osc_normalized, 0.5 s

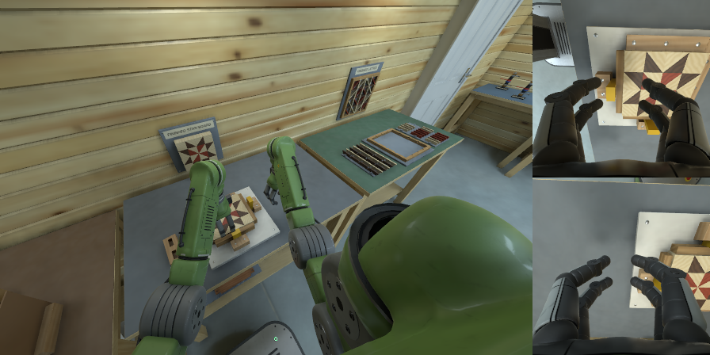R 500 -331 136, 0 0 -100, -5 100 0, 28, tips 18 -22 147, 18 22 147, -18 22 147, -18 -22 147. L 491 -83 144, 0 0 -100, 100 0 0, 57, tips 18 36 147, 18 -36 147, -18 -36 147, -18 36 147. Base. Camera 105 -44 731, 62 -36 -70, -50 -86 0

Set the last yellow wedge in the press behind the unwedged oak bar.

[-0.001, 0.002, 0.001, 0.000, 0.000, 0.000, 0.55, 0.000, 0.000, 0.000, 0.000, 0.000, 0.000, 0.000, 0.000, 0.000, 0.000, 0.000, 0.000, -0.007, 0.425, 0.137, 0.000, 0.000, 0.000, 0.05, 0.000, 0.000, 0.000, 0.000, 0.000, 0.000, 0.000, 0.000, 0.000, 0.000, 0.000, 0.000, 0.000, 0.000, 0.000]
